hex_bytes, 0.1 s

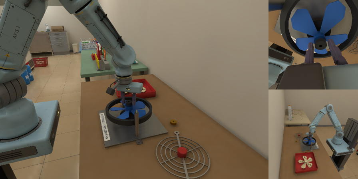R -47 322 589, 0 100 0, 96 0 -29, 37. Base. Camera 429, -1 41 91, 100 2 0

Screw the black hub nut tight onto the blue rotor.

7D57FF7FF8037FF5737CF800800800
